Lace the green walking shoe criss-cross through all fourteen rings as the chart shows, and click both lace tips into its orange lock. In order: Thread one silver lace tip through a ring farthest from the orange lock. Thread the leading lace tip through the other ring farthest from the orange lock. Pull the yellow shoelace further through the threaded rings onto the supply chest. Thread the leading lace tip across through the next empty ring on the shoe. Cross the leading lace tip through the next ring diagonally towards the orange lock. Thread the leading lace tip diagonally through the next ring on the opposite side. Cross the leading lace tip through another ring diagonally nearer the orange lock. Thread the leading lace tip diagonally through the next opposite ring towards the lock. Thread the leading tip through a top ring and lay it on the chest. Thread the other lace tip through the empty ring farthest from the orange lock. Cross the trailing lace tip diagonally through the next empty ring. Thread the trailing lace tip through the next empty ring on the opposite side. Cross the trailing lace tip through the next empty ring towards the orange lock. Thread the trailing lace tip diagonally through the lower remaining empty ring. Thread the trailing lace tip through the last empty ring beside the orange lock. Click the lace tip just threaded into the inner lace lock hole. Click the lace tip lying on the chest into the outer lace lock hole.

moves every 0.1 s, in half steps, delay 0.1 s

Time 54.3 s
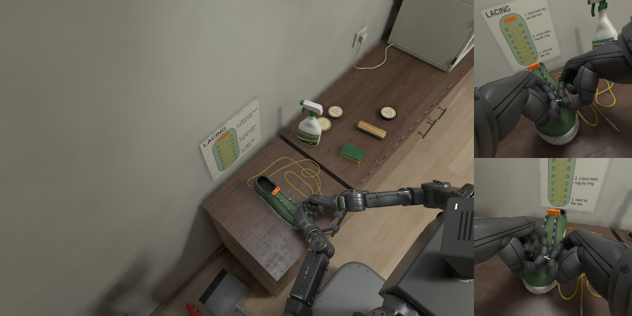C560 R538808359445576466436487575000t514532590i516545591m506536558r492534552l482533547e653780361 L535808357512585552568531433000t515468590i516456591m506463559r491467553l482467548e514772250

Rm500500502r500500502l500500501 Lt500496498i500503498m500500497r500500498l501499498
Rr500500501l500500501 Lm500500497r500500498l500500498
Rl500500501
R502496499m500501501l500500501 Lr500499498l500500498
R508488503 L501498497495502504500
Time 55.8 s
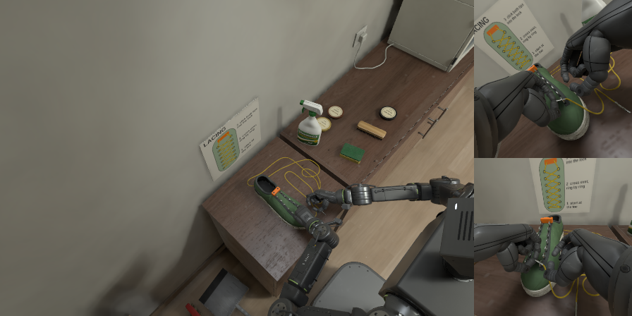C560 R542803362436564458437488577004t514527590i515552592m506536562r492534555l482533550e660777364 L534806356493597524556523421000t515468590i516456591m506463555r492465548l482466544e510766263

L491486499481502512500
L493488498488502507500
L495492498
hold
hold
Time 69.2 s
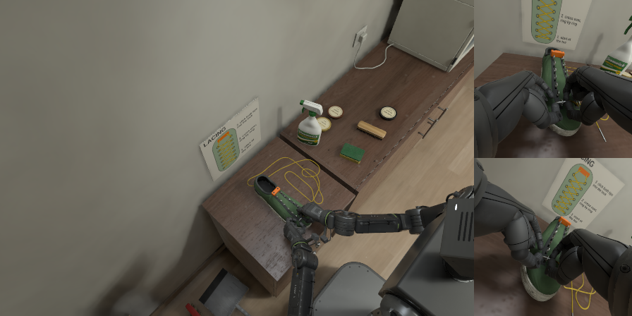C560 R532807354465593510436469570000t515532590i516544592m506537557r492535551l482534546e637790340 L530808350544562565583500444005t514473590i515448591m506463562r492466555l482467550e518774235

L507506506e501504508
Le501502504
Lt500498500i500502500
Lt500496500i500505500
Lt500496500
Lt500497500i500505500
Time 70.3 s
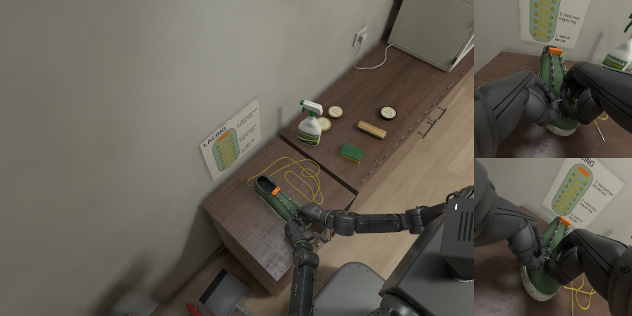C560 R532807354465593510436469570000t515532590i516544592m506537557r492535551l482534546e637790340 L530809351544562565583500444000t514468591i516455592m506463562r492466555l482467550e519774236

Lm500500497
Lt501496498i501504498r500500497
Rt500501499i500500499m500500501r500500501l500499501 Lm500500497l500500498
Rt500498500i499504500m499499503r500500502l500499502 Lr500500498
Rt500495500i499507500m499500504l500499503 Lm500500497r500500498l500500498
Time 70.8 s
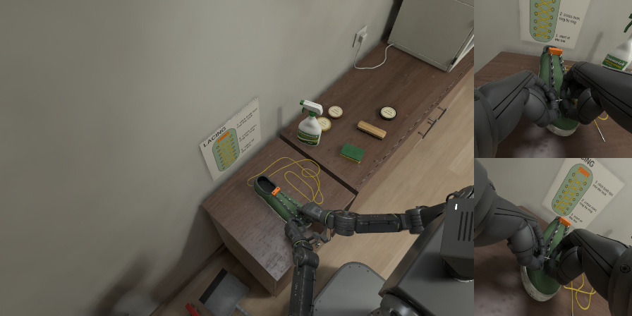C560 R532807354465593510436469570000t514532590i516545592m506537558r492535551l482534546e637790340 L530809351544562565583500444000t514468590i516456591m506463558r492466552l482467547e519774236

Ri499507500m500500504r500500502l501499502
Rm500500502l500500501 Lm500500497r500500498l500499498
Rm500500501r500500502l500500501 Lr500499498
Rm500500501l500500501 Lt500498499i500502499m500500499
R502498499 Lm500500501r500499500
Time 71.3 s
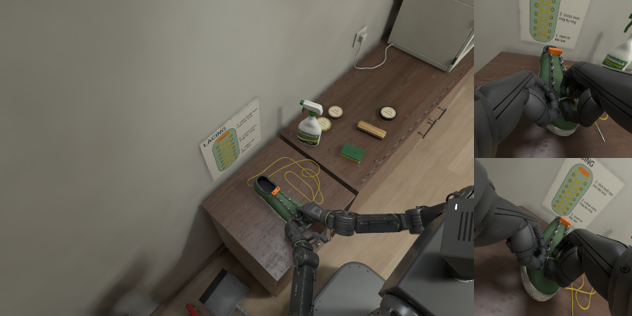C560 R532807354465593510436469570005t514527590i515552592m505537562r492535554l482533549e637790340 L530809351544562565583500444000t515468590i516456591m506463555r492466549l482466545e519774236

R507488497501500502500r500499501 L502498499497502503500l500500501
R512476497503500503500 L500498500494506507500m500500502
R514472499507500508500 L497496499488512513500
R513474501511500511500 L495496498485518517500
R514480503513500512500 L495494498482522520500
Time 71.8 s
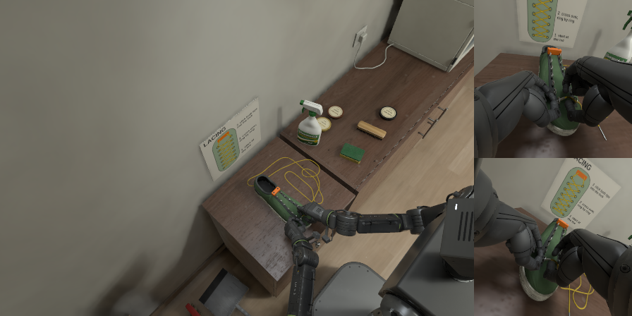C560 R533805354464592511436467569005t514527590i515552592m505537563r492534556l482533550e638790340 L530809351544565562581501442000t514468590i516456592m506463556r492465550l482466545e517773237

R511482502514500514500 L495494498480522521500
R511484502514500514500 L495494498478522521500
R511486502511500513500 L495494498478522521500
R509490501 L495494498478522521500e459458531
R506494500504500505500 L496492500478522521500
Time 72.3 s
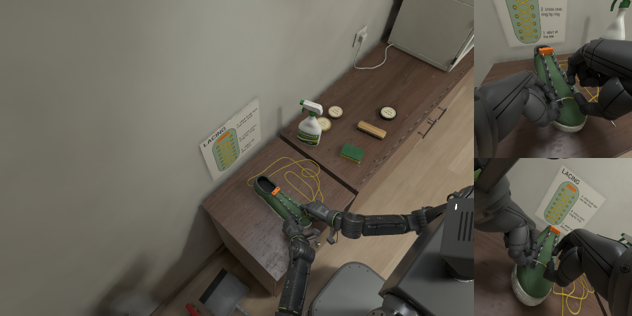C560 R535801355455587520440454565005t514527590i515552592m505537563r492534556l482533550e644790339 L528808350541580544570503429000t514468590i516456592m506463557r492465550l482466546e507764242

L496492501476522522500
L496492501478522521500
L493492498481518518500
L490494497485514512500
L492494497
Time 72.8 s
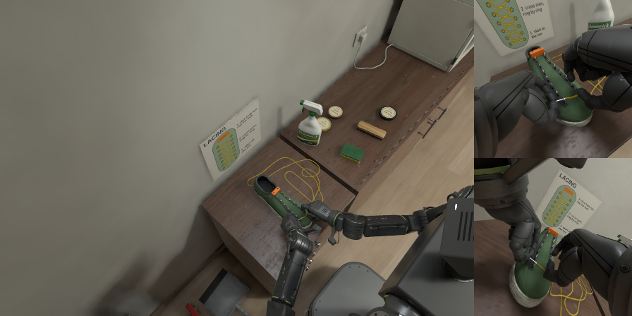C560 R536800355454586521441453565005t514527590i515552592m505537563r492534556l482533550e644790339 L527808350534590527559502419000t514468590i516456592m506463557r492465550l482466546e501758248

hold
hold
hold
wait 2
R502488499 L502500499501500502500
R502478499499498503500e494498513 L502504499503500503500
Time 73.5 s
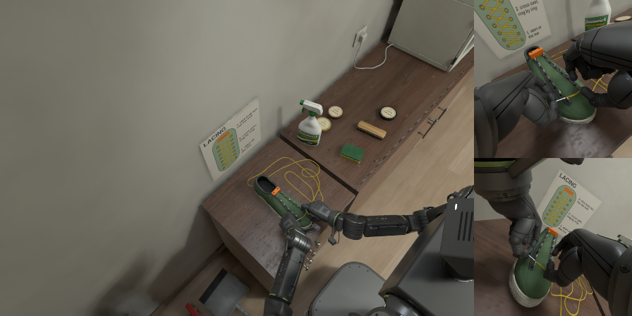C560 R536800355454586521441453565005t514527590i515552592m505537563r492534556l482533550e644790339 L526807350533592523557501418000t514468590i516456592m506463557r492465550l482466546e501757249

R498474501496496506500
R497476503491494510500 L501506497505498502500
R496486506487490516500 L499502496
R494496507484488519500 L493502494
R494502507483488522500 L490500491
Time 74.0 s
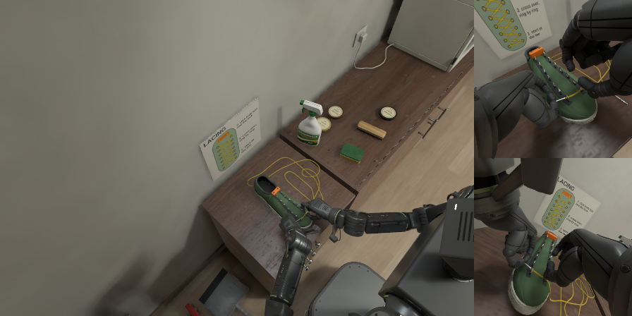C560 R535796355450585516441452565005t514527590i515552592m505537563r492534556l482533550e644789342 L525808349531591526557503418000t514468590i516456592m506463557r492465550l482466546e501758248

R494506507482488520500 L487498490
R494508507482486520500 L485496489
R492508507485486521500 L487494488499496503500
R492508507483486522500 L489488489496488506500
R493508505483488522500 L492480490493480509500
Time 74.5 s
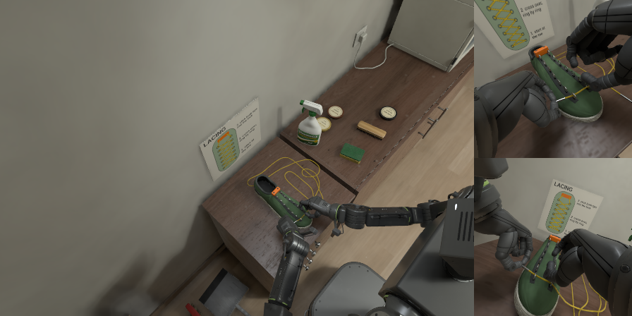C560 R532797356436577500442451565005t514527590i515552592m505537563r492534556l482533550e649788346 L522808347530592526558504419000t514468590i516456592m506463557r492465550l482466546e501757245

R494508507482488520500 L494474491490472513500
R493508505484488519500 L494472491490470513500
R493506505487490516500 L497476493491472510500
R495504504490492513500 L498480494493478509500e501500519
L499486496t501497499i500503498
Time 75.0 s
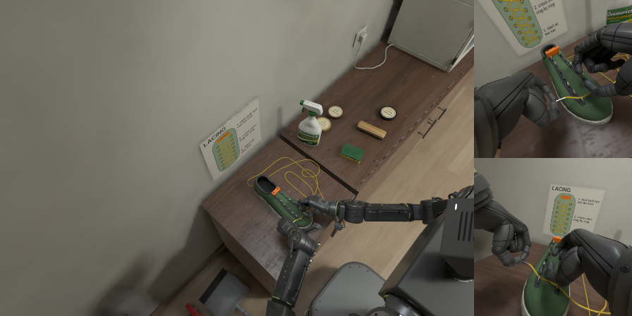C560 R530799357427567486443451566005t514527590i515552592m505537563r492534556l482533550e651787347 L520803346519595525572504430000t514468590i516456592m506463557r492465550l482466546e502758248

Lt501498500i500502499r500500501
hold
hold
hold
R493500483501498502500
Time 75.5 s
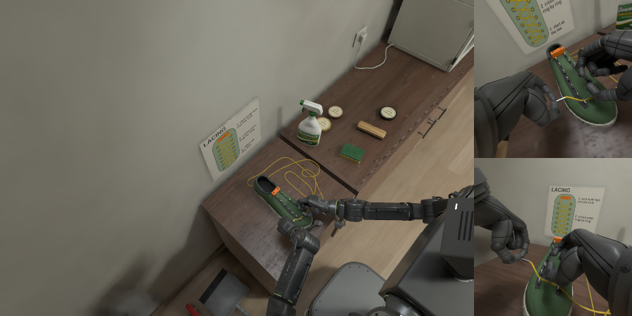C560 R530799357426565484443451566005t514527590i515552592m505537563r492534556l482533550e651786347 L520802346516596524574505433000t515468590i516456592m506463557r492465551l482466546e502758249

R484502470503496501500
R474506454503494501500e471510486
R466508451502494499500
R468514461
R473516474
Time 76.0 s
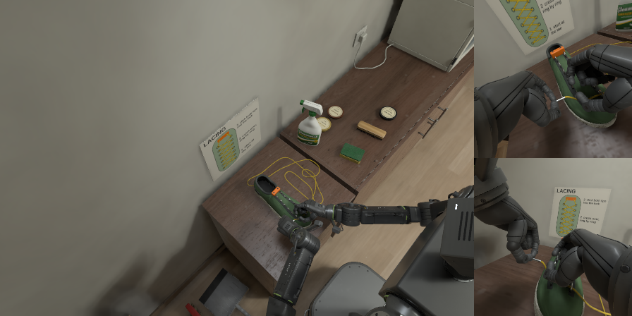C560 R525800351426565483441450564005t514527590i515552592m505537563r492534556l482533550e646788344 L520802345516596524574505433000t515468590i516456592m506463557r492465551l482466546e501758249

R482512488
hold
hold
R502500499t500502500i500497500
Rt500504500i501495500
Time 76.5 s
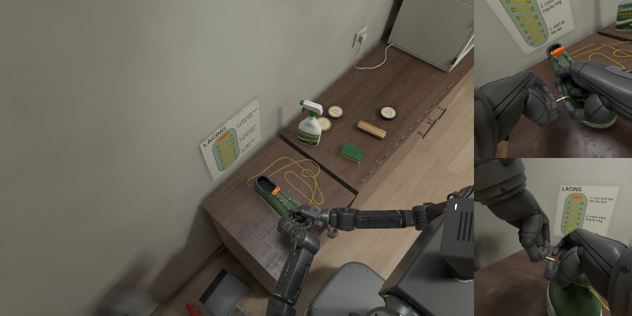C560 R522802349426565482441450563005t514527590i515552592m505537563r492534556l482533550e643789343 L520802345516596524574505433000t515468590i516456592m506463557r492465551l482466546e501758249

hold
Rt500503500i501495500
Rt500503501i500495500
Rt500503500i500495499
Rt500503500i500496499
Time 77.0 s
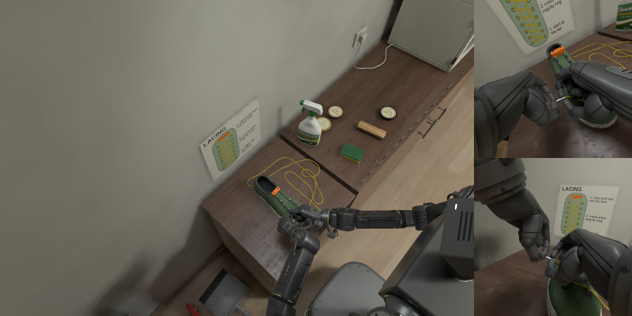C560 R522802349426565482441450563000t514531590i516546592m505537563r492534556l482533550e644789342 L520802345516596524574505433000t515468590i516456592m506463557r492465551l482466546e501758249

Rt500500499i500499499
Rt501503498i501496498m500500499r500500499l500500499
Rm500500497r500500497l501500498
Ri501495498
Rt500504498m500500497l501500498 Lt500499500i500501500
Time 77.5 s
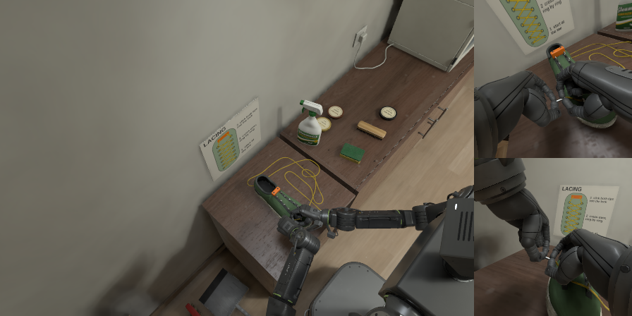C560 R522802349426565482441450563000t515532590i516544592m505537561r492534554l482533549e644789343 L520802345516596524574505433000t515468591i516456592m506463557r492465551l482466546e501758249

Rm500500497r500500498l500500498 Lt500501500i500499500
Rt500503499r500500498 Lt500502500i500498500
Ri500497498m500500497l500501499 Lt500502500i500497500
Rm500500499r500501499 Lt500503500i499497500
Lt500505500i499493500m500500501r500500501l500500501
